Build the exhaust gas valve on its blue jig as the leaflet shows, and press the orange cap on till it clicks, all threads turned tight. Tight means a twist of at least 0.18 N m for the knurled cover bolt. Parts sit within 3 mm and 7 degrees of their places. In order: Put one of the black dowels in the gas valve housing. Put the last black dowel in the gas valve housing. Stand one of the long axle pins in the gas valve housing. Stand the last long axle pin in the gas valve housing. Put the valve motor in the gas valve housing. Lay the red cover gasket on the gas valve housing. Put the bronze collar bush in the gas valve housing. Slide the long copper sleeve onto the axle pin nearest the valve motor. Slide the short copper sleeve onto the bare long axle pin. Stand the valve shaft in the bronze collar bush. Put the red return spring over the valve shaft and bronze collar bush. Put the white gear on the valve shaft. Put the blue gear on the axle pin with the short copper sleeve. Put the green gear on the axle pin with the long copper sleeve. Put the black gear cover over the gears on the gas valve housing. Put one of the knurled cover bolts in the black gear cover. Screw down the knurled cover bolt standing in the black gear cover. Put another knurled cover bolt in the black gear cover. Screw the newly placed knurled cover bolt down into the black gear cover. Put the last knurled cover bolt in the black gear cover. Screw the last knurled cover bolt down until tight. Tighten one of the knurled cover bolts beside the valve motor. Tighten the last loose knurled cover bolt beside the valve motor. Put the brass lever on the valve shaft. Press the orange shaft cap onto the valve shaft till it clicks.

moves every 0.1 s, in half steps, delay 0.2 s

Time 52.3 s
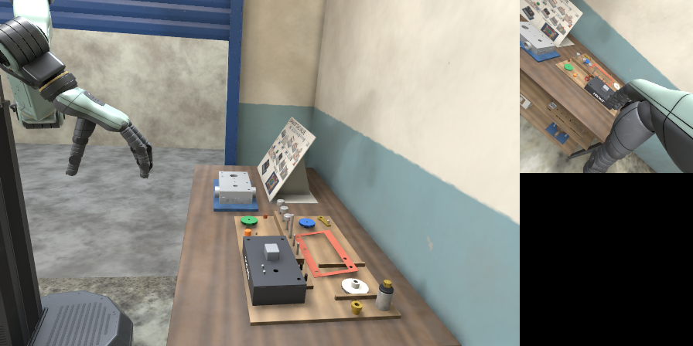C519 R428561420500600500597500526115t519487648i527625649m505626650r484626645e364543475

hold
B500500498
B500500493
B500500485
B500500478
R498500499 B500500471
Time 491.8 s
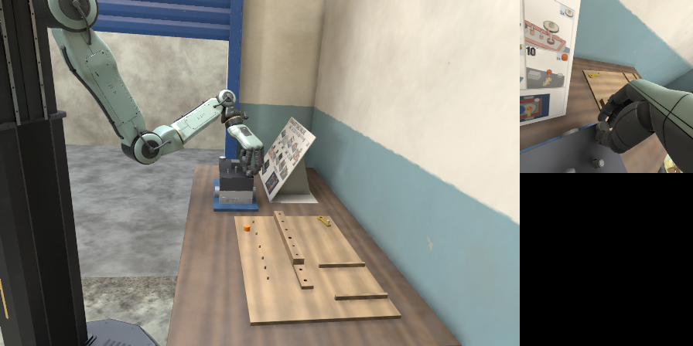C519 R499601549500600501572500431015t519537648i531572650m508572650r487551568e417573510

hold
hold
R500502500
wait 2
R500502500502498501500t502511497i499495498m500495498r500501500
Rt500502500i500499500m500499500r500501500
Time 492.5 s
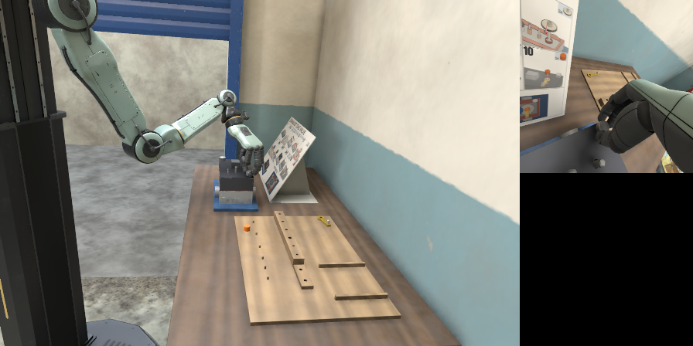C519 R499601549500600500572500430015t519537648i531572650m508572650r487551568e417573510

R500502500500494500500t500499500i500501500m500501500r500499500
R500502500500486500500r500499500
R500502500500458500500t500499500i500501500m500501500
R500502500500430500500i500501500m500501500
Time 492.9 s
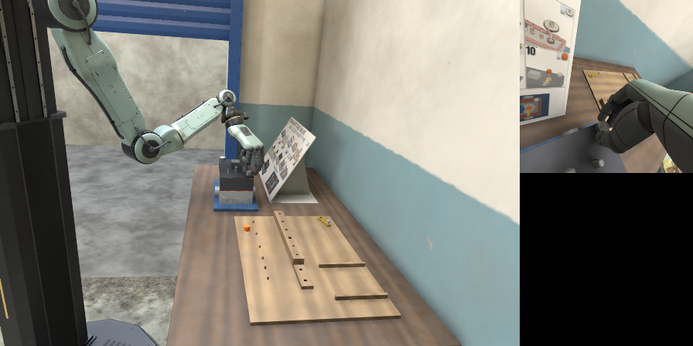C519 R499601549500600500574500433018t520536649i532573650m508573650r487551568e417573510

R498500499500420500500t500496500i500504500m500504500
R498500499500420500500t500494499i500507499m500509499r500499504
R500500500501422498500t500495500i499506500r500499506
R500500500503426499500t500499500m500503500r500500508
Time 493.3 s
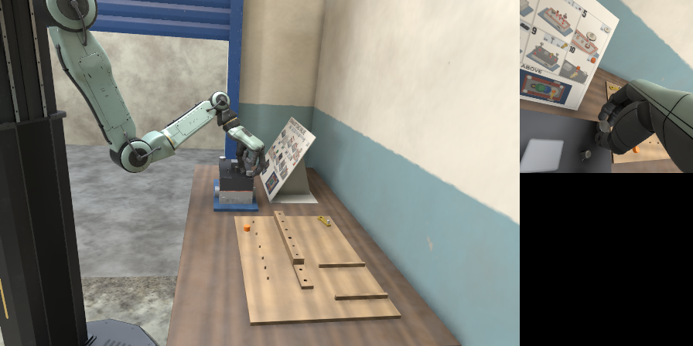C519 R499601549499600499597501478024t519533649i532576650m508576650r487550568e411577501

R500500500503428499500r500499507
R501498498503430499500t500502500r500499505
R501498498502430501500r500499503
R500500500502430501500
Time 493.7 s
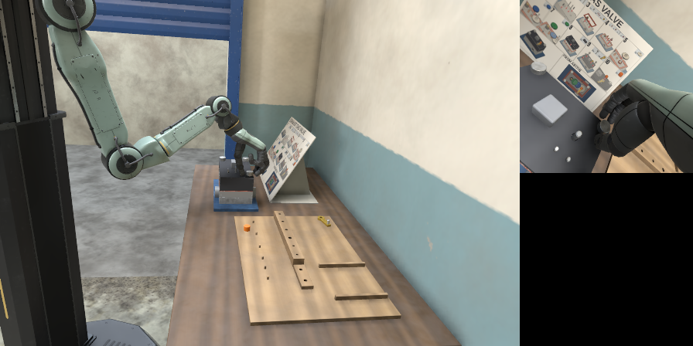C519 R499601549500600499594500533031t519531649i531581650m508581650r487549577e407580493

R502500501502430501500r500500501
R503498499502428501500
R501498498502426501500
R501500498502422501500
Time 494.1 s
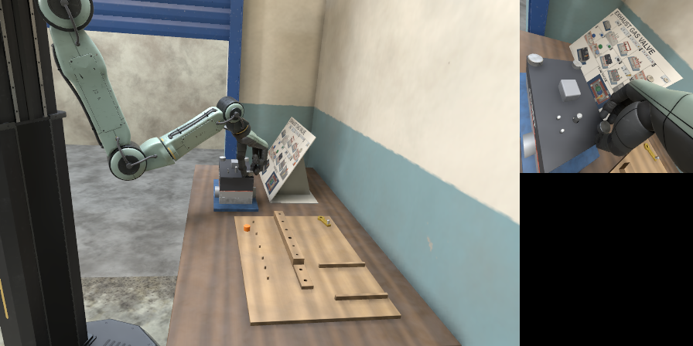C519 R499601549500600499564501577030t520531649i531581650m508581650r487548579e411579491

R500500500500418500500
R502498501499416502500
R502498501501412503500
R501498498501412503500
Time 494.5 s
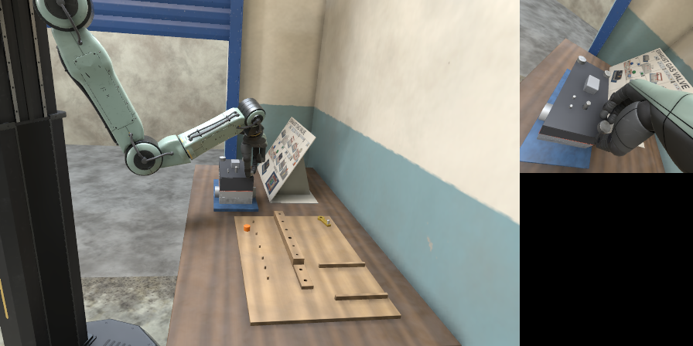C519 R499601549501600500509500600030t520531649i531581650m508581650r487549580e423575492

R501498498499442502500
R500498500499478502500
hold
hold
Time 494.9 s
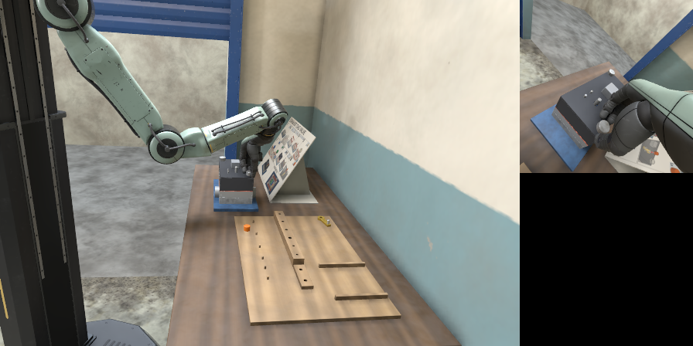C519 R499601549501600500460500591030t519531649i531581650m508581650r487549580e437567496

Rt500501500i500498500m500498500
R500500500500502500500t500504500i500494500m500495500
R500500500t500504500m500495500
R500500500500502500500t500504500i500494500m500495500
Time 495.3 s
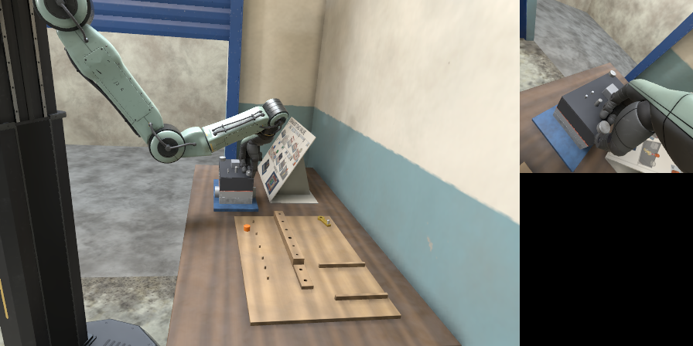C519 R499601549500600500459500591029t520532649i531580650m508580650r487549580e438567496

Rt500504500i500494500m500495500
R500500500500502500500t500499500i500494500m500495500
R500500500500504500500t500501499i500498499m500499499
R500500500500512500500t500508498i499497498m500497498r500500499
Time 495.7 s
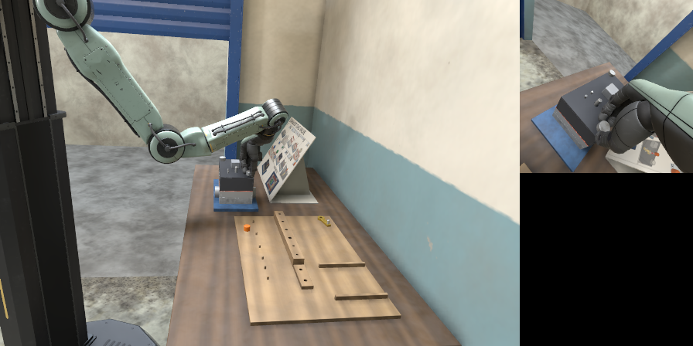C519 R499601549500600500460500592019t520536649i531573651m508574650r487549580e438567496

R501500498500542500500t501515496i499495497m500495497r500500496
R499500497500574500500t502518495i499492497m500493497
R498500499500588500500r500500496
R497500501500586500500t502515496r500500497
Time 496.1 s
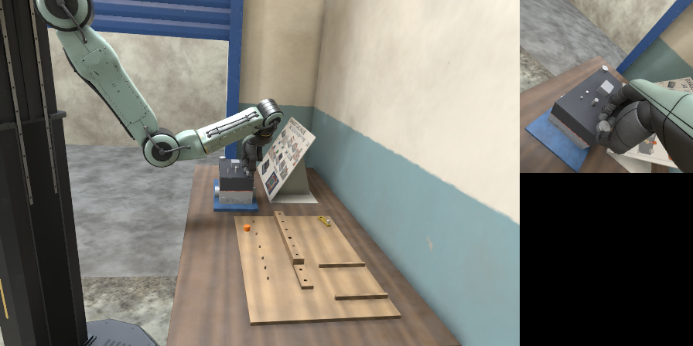C519 R499601549500600500483500598016t519537648i531572650m508573649r487549577e434569495

R498500499500584500500i498492498r500500497
R500500500501580498500t503515496r500501497
R498500499499576497500
R498500499498572499500r500501497
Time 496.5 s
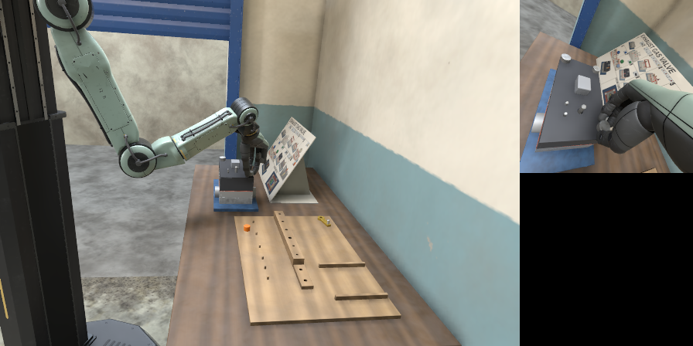C519 R499601549499600500546500589015t519538648i531572650m508573649r487549573e419577491

R500500500498570499500
R500500500498572499500i498491497m499492497r500501497
R500500500498570499500
R500500500498570499500
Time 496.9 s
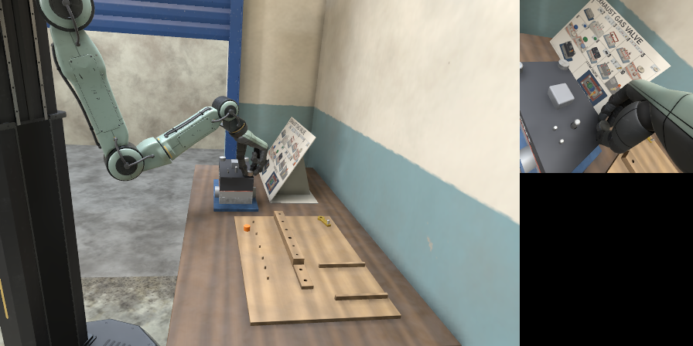C519 R499601549499600500586500551016t519538648i531572650m508573649r487550569e409580491

R500500500498570499500t503515496m500493497r500501499
R500500500500572500500
R500500500500576500500
R500500500497580501500
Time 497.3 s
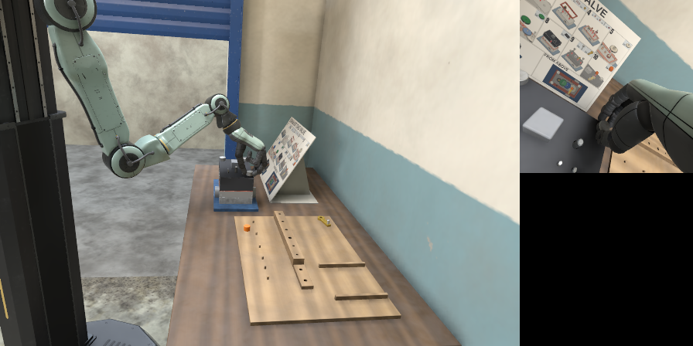C519 R499601549500600500600500500015t520538648i531572650m508572649r487551568e407580495

R500500500497584501500
R500500500499580502500
R500500500500550500500
hold
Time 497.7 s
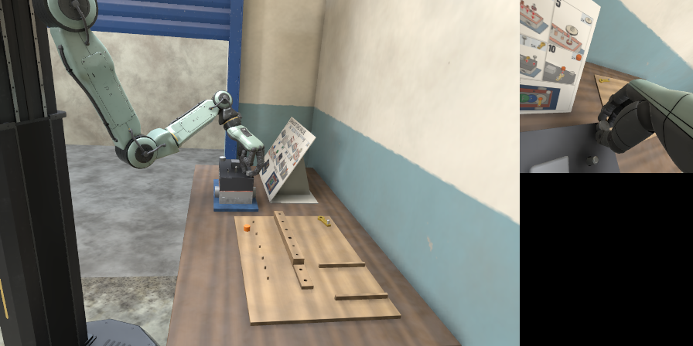C519 R499601549500600500581500442015t520538648i531572650m508572649r487552567e413575505

R498498499499502502500
hold
hold
R498500499500498500500t502512497i499493498m500495499
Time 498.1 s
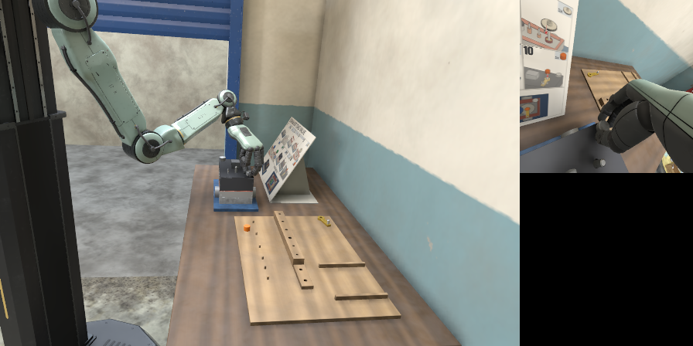C519 R499601549500600500571500430015t520538648i531572650m508572649r487552567e417573510

R498500499500496500500t501504499i500498499m500498499
R500500500500494500500t500499500i500501500m500501500
R500500500500486500500
R500500500500460500500t500499500i499501500m500501500
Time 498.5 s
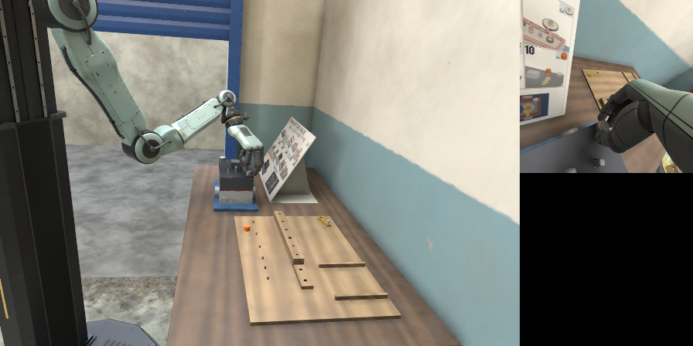C519 R499601549500600500573500431017t521537649i532573650m508573650r487552567e417573510

R500500500502432501500m500501500
R499500497502418501500t500497500i500503500m500503500
R498500499501418498500t499494500i500507500m500507500r500499503
R500500500501422498500t499495500i500508500r500499506
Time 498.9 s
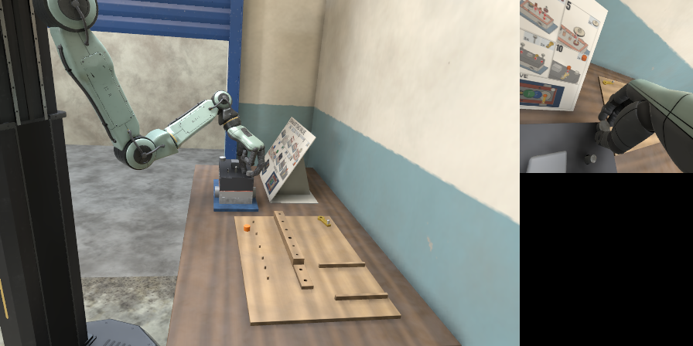C519 R499601549499600500593501462020t521535649i531575650m508575650r487552567e412576504

R500500500503426499500t499499500i500504500r500499506
R500500500503428499500m500501500r500499507
R501500498503430499500t500501500i500499500r500499506
R501498498502430501500r500499505
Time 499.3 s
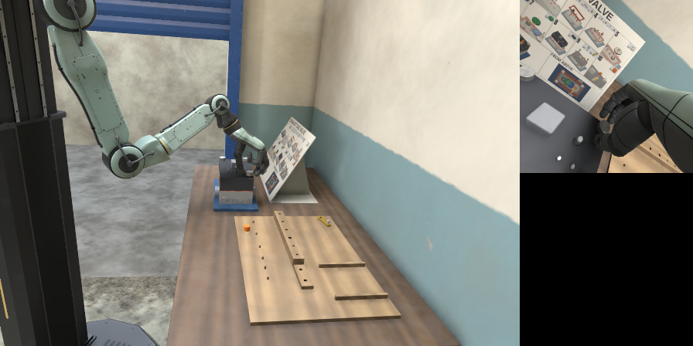C519 R499601549500600499598500520032t519531649i531582650m508581650r487550573e407580495

R501498498500430500500
R502500501502430501500r500499501
R502500501502428501500
R501500498502424501500
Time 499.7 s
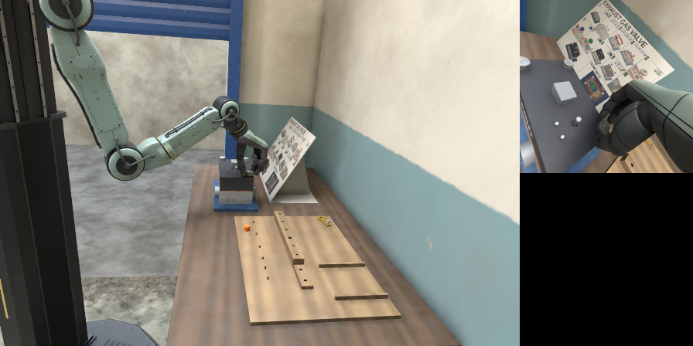C519 R499601549500600499574501567031t519532649i531581650m508581650r487549579e409580491

R501500498502422501500
R501500498501420503500
R502498501501416503500
R502498501499410502500
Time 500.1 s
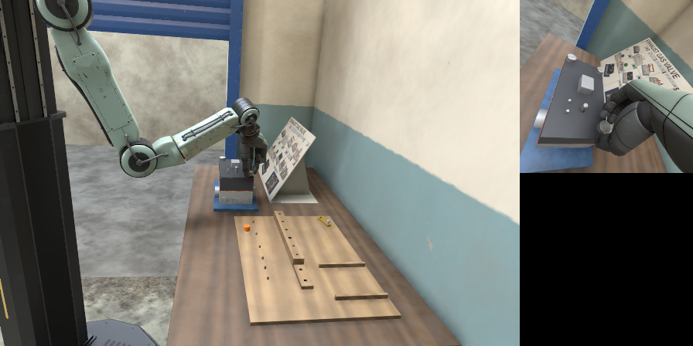C519 R499601549501600500525500597031t519532649i531581650m508581650r487548580e419577491

R501500498499412502500
R500498500501442503500
hold
R498498499
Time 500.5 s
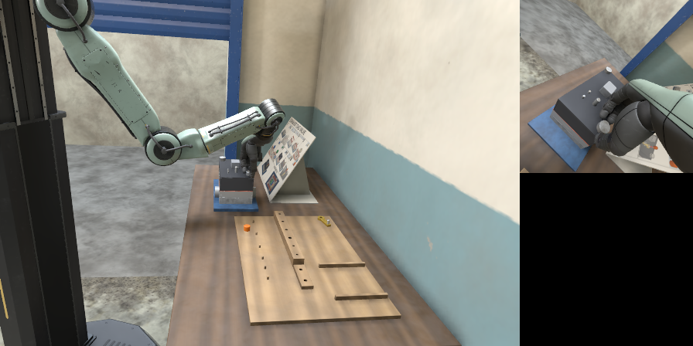C519 R499601549501600500463500593031t519532649i531581650m508581650r487548580e436568495

R499498497500500500500
hold
Rt500501500i500498500m500499500
Rt500505500i500494500m500495500
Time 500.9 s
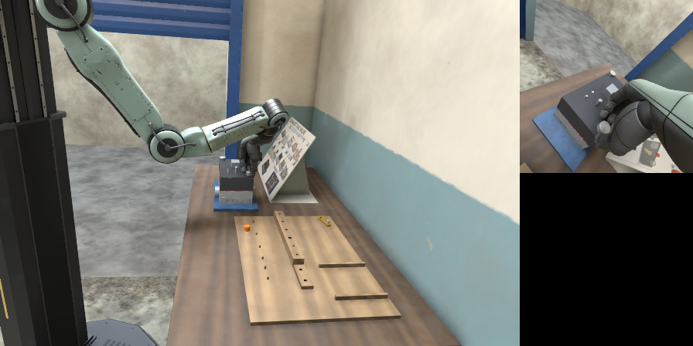C519 R499601549500600500459500591031t519532649i531581650m508581650r487548580e438567496

R501500503i500494500
R499500502500502500500t500504500i500494500m500495500
R500500500t500499500i500494500m500495500
R500500500500502500500i500494500m500495500
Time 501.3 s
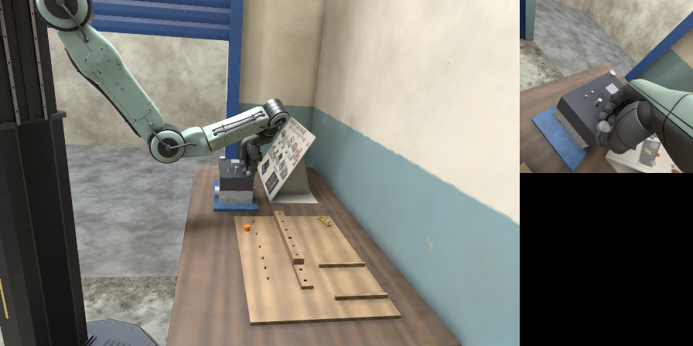C519 R499601549500600500460500591022t520535649i531575650m508577650r487548580e438566496

R500500500500502500500i500498500m500495500
R500500500500504500500t500506499i499496499m500498499
R501500498500508500500t501513497i498494497m500497497r500500497
R501500498500538500500t501516496i498493497m500495497r500500496
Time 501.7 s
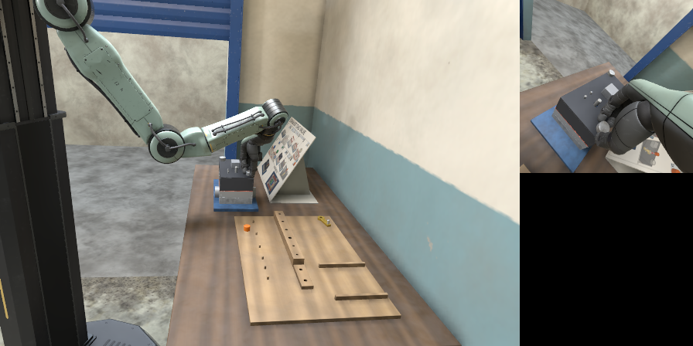C519 R499601550500600500461500592019t519534649i531571651m508572650r487548580e438567496

R501500498500572500500t501511497i499494498m500496498
R500500500500586500500t501512497i499493498m499495498r500500497
R500500500501588498500t502513496i499491497r500500497
R500500500499584497500t502515496i498491497m499493497r500500497
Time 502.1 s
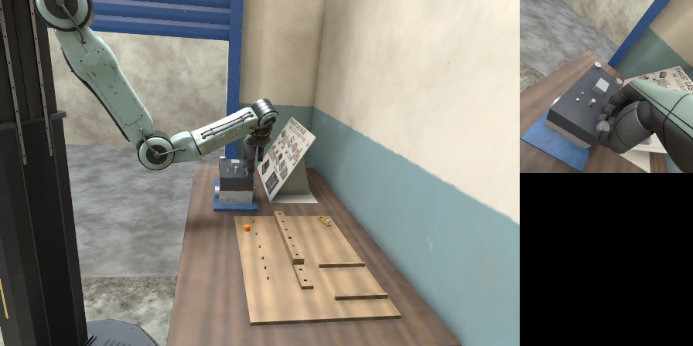C519 R499601549499600500498500600016t519537648i531572650m508573649r487548576e431571494

R500500500498578499500r500501497
R500500500500576500500r500501497
R500500500501574498500r500501497
R498500499499572497500
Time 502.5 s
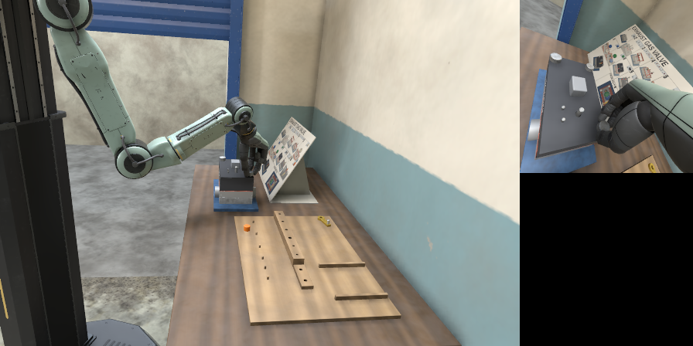C519 R499601549499600500557501582015t519537648i531571650m507572649r487549572e416578491

R498500499498570499500r500501498
R500500500498570499500
R500500500498570499500
R500500500500570500500m500494498r500502499
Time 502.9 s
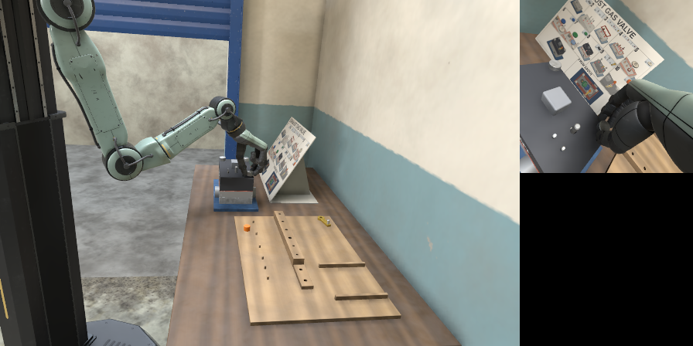C519 R499601549500600500591500541015t519537648i531571650m507572649r487550569e408580491

R500500500500572500500
R500500500498574499500
R500500500497578501500
R500500500499582502500
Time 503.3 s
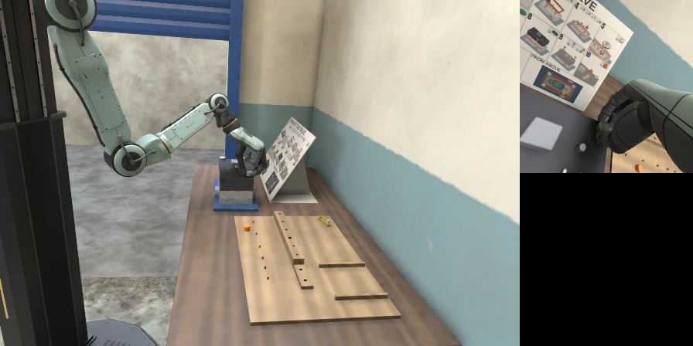C519 R499601549500600501599500487015t519537648i531571650m507572649r487552567e408579497

R500500500499582502500
R498500499500554500500
R498498499500520500500
R498498499
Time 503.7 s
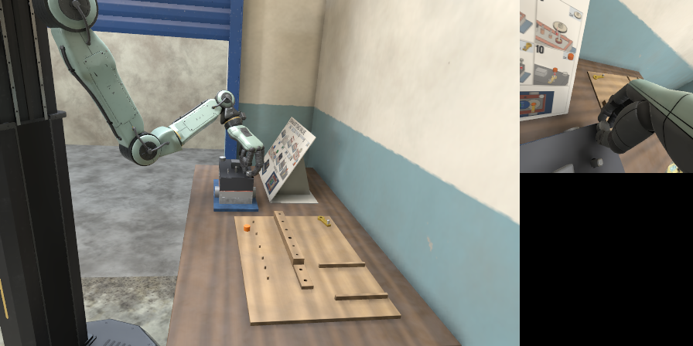C519 R499601549500600500575500434015t519537648i531571650m507572649r487552567e415574508

Rt501513496m500495498
Rt501511497i499492497m500496498
Rt500504499i499497499m500498499
R500500500499498502500t500499500i500501500m500501500
R500500500500494500500
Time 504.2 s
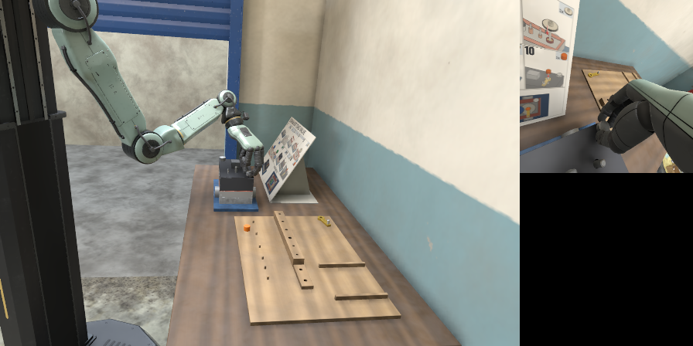C519 R499601549500600500572500431016t519537648i531571650m507572649r487552567e417573510

R498500499500488500500i500501500m500501500
R498500499500460500500t500499500m500501500
R500500500500430500500t500497500i500502500m500503500
R501500498500418500500t500494500i499507499m500507500r500499503
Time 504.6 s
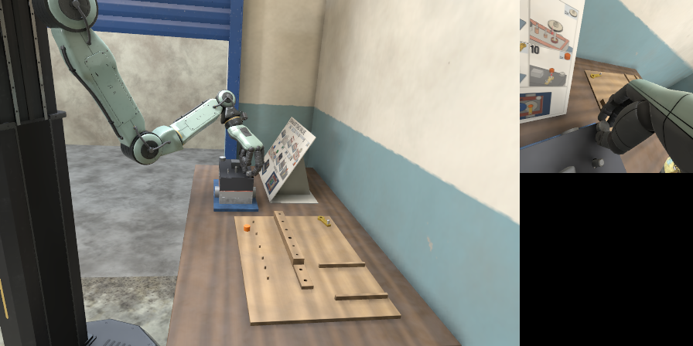C519 R499601549500600500578500437019t519536648i531574651m507574649r487552567e416573509

R499500497502418501500t500496500i499508499r500498506
R500500500503422499500t500499500i500505500r500499506
R500498500503426499500m501501500r500499506
R500498500503428499500r500499506
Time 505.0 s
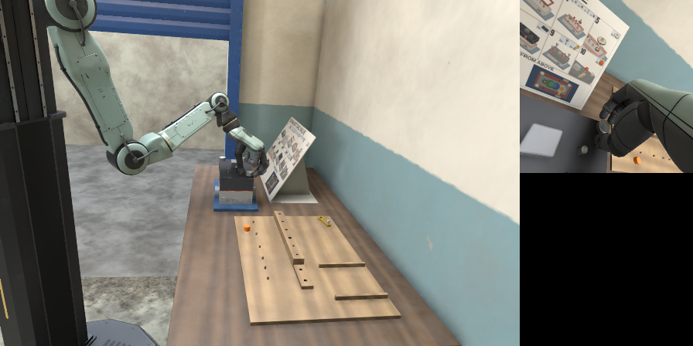C519 R499601549499600499600501492031t519531648i530581650m507580649r487550572e409578499

R501500498503428499500r500498505
R501500498501430498500
R500500500500430500500
R502500501502430501500
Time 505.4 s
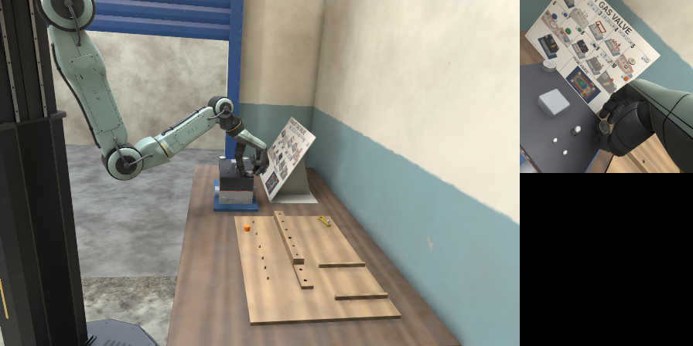C519 R499601549500600499589501546031t519531648i531581650m508581650r487549579e407580492

R503500499502428501500
R501500498502426501500
R500500500502424501500
R500500500501420503500
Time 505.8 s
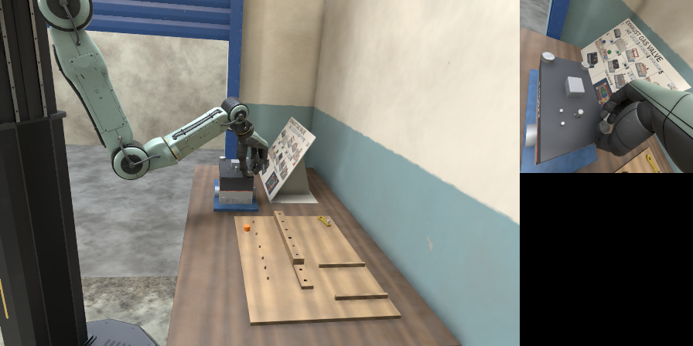C519 R499601549501600499552500585031t519531648i531581650m508581650r487548579e413579491

R501500498501416503500
R501500498499412502500i500499500
R501498498499414502500
R500498500501442503500
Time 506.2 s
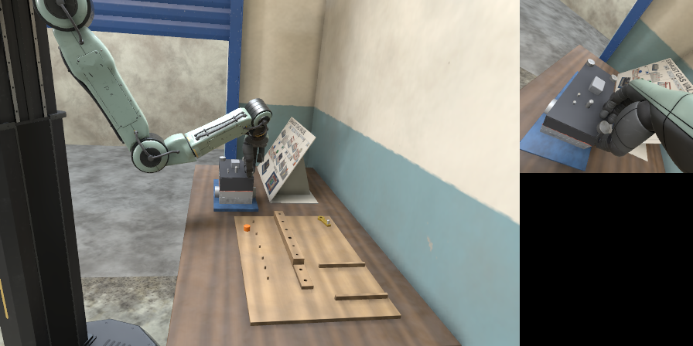C519 R499601549501600500493500600031t519531648i531581650m508581650r487548579e427573492

hold
hold
hold
Rt500501500i500498500m500499500
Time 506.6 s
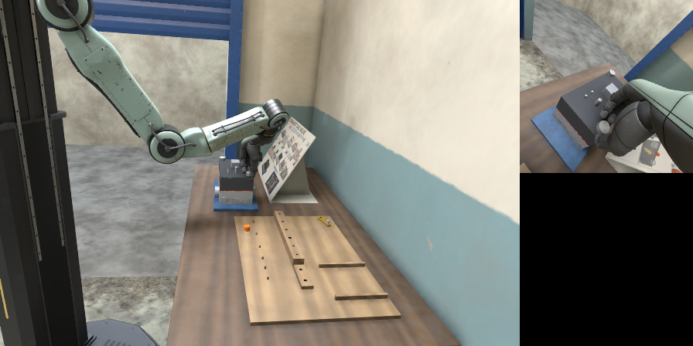C519 R499601549500600500460500592030t519531648i531580650m508581650r487548579e438567496

Rt500504500i500495500m500496500
Rt500504500i500494500m500496500
R500500500500502500500t500504500i500494500m500496500
R500500500t500504500i500494500m500496500
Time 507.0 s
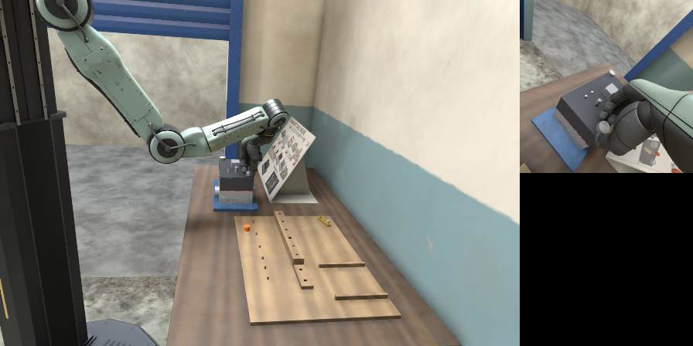C519 R499601549500600500460500592025t519534648i531577650m508578650r487548579e438567496

R500500500500502500500t500499500i500494500m500496500
R500500500500504500500i500499499m500495500
R500500500500510500500i499500499m500498500
R501500498498542499500t501508498i499495498m500499499
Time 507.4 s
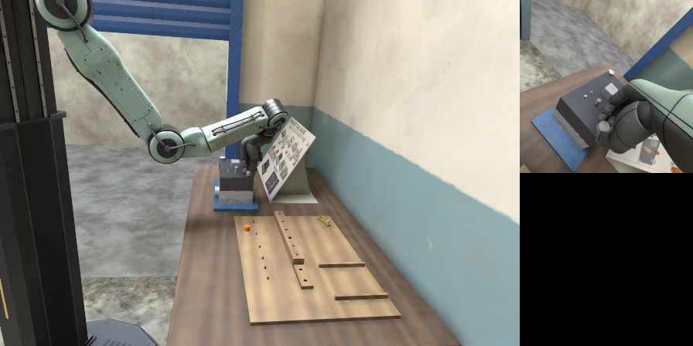C519 R499601549500600500462500593019t519535649i532572651m508574650r487548579e438567496

R501502498498574499500t501513497i499492498m499496498r500500496
R498500499501586498500t501515497i499491498m499495498
R498500499501586498500t502514496i498490497m499494497
R500500500500584500500t504516496m500493497r500500497
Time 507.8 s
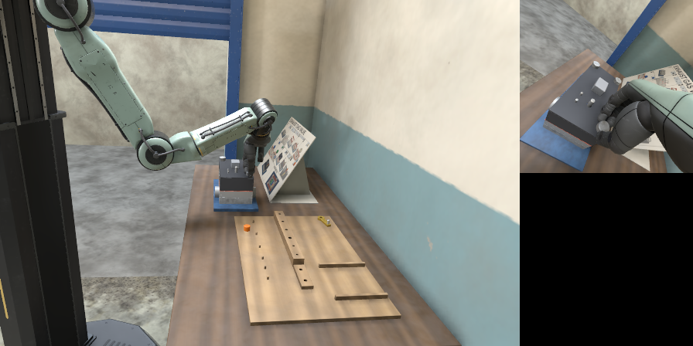C519 R499601549500600499500501600016t518537648i532571650m508573649r487548577e430571493

R500500500500578500500t504515496i497490497r500500497
R500500500499576497500r500500497
R498500499499574497500r500501497
R498500499499572497500
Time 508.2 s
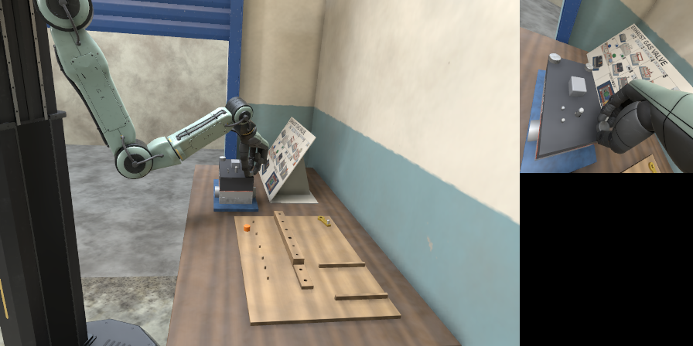C519 R499601549499600500557501582015t518537648i531571650m508572649r487548573e416578491

R500500500498572499500i498489496m500494497r500501497
R500500500498572499500
R500500500498572499500r500501498
R498500499500572500500
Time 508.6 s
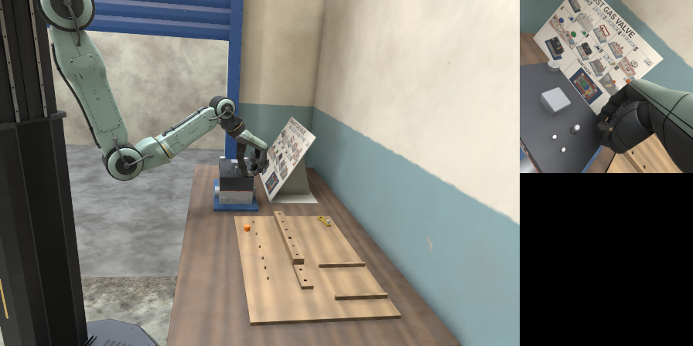C519 R499601549499600500592500539015t518537648i531571650m508572649r487550570e408580492

R500500500500574500500t504515496r500502499
R500500500497576501500
R500500500497578501500
R500500500500584500500
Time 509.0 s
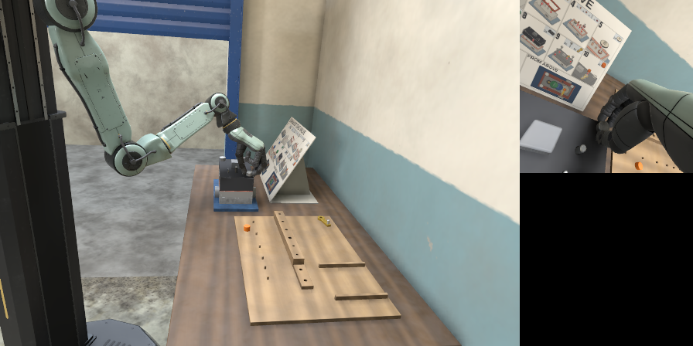C519 R499601549500600501599500484015t519537648i531571650m508572649r487551568e408579497

R500500500500576500500
R500500500497542501500
hold
hold
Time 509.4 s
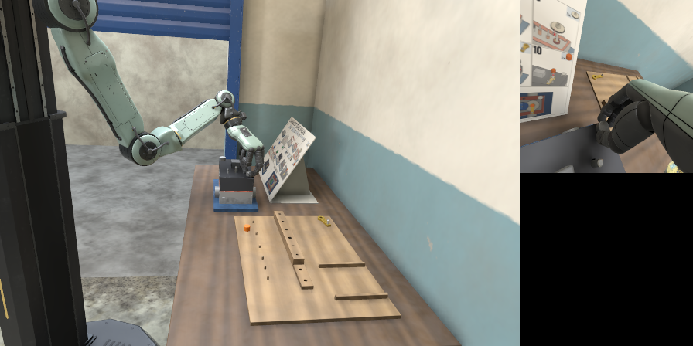C519 R499601549501600500575500434015t519537648i531571650m508572649r487552568e415574508

Rt503512497i498491497m499497499
R500500500500498500500t501505499i499496499m500499500
R500500500500494500500t499500500i500501500m501500500
R498500499500486500500t500499500m501501500
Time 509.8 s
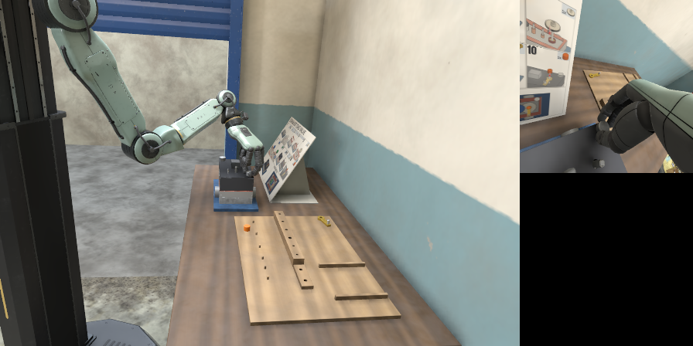C519 R499601549500600500574500433016t519537648i531571650m508572649r487552568e416573510

R498500499502458501500
R500500500502430501500t500499500i500501500m500501500
R500500500500418500500t500498500i500501500m500502500
R498500499500420500500t500495500i500506500m499506500r500499502
